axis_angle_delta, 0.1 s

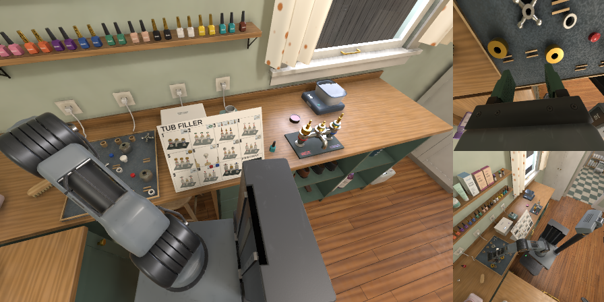R 480 -339 116, 0 1 -100, -99 -15 0, 55. Base. Head -95 52. Camera -66 91 740, -5 -61 -79, -100 9 0

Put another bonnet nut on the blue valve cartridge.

position: 2.4 -0.5 -1.2; rotation: 0.00 0.00 1.00 12.5
base: 0.0 0.0 0.0
head: 0.1 0.0
